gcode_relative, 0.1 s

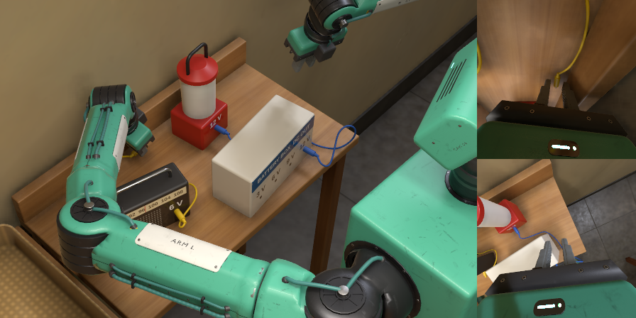R 553 -210 202, 31 -7 -95, -23 -97 -1, 22. L 746 94 26, 15 -30 -94, 99 10 13, 24. Base. Camera -211 737 1311, 46 -46 -76, -70 -71 1

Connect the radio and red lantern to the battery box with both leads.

T2 G91 G1 X0.2 Y0.1 Z-2.7
